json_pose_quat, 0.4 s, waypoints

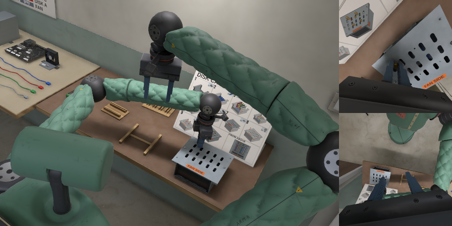R 430 -4 483, 0 0 -100, -47 88 0, 54. L 742 -58 97, 0 0 -100, -79 -62 0, 13. Base. Camera -243 -410 1034, 70 37 -61, 55 -82 13
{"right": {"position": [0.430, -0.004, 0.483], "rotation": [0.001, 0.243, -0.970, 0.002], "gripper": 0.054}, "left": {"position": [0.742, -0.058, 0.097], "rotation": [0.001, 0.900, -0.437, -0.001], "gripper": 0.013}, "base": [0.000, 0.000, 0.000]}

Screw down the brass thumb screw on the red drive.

{"right": {"position": [0.430, -0.004, 0.482], "rotation": [0.001, 0.243, -0.970, 0.001]}, "left": {"position": [0.741, -0.058, 0.097], "gripper": 0.028}}
